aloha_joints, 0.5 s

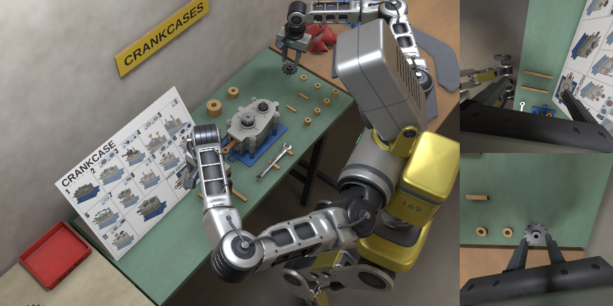R joints 90 65 -99 84 91 -81 -74, 471 -405 48, 0 0 -100, 100 7 0, 35. L joints 122 56 -112 110 108 -89 129, 407 247 192, 0 0 -100, 98 -19 0, 110. Torso joints 373. Base. Camera 40 769 1282, 28 -48 -83, -87 -50 0
[2.135, 0.971, -1.952, 1.916, 1.892, -1.557, 2.259, 1.00, 1.569, 1.126, -1.731, 1.474, 1.585, -1.407, -1.297, 0.32, 0.373, 0.000, 0.000, 0.000]

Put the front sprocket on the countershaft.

[2.135, 0.971, -1.952, 1.915, 1.892, -1.557, 2.260, 1.00, 1.529, 1.116, -1.736, 1.458, 1.575, -1.364, -1.300, 0.32, 0.373, 0.000, 0.000, 0.000]
